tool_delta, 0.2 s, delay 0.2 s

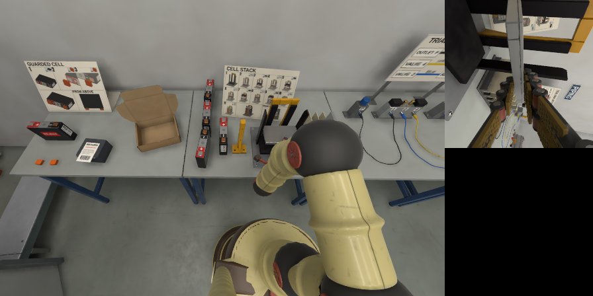R 311 726 448, 54 19 82, 0 -97 22, 15. Base. Camera 894, 0 86 50, 100 0 0

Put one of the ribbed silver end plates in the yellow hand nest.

R509420514500500501485
